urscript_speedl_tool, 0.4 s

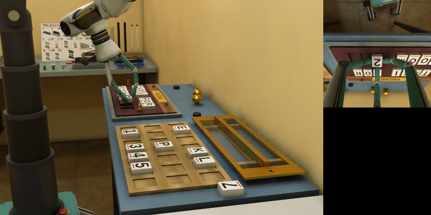R -117 321 1196, 38 92 7, 29 -19 94, 29, tips 0 -24 199, 20 12 199, -14 8 197. Base. Camera 360, 0 29 96, 100 0 0

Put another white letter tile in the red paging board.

speedl(in_tool([0.008, -0.004, 0.010, 0.00, 0.00, 0.00]), a=5)
rq_move(235)
set_thumb([0.000, 0.000, 0.000])
set_index([0.000, 0.000, 0.000])
set_middle([0.000, 0.000, 0.000])
set_base([0.000, 0.000, 0.000])
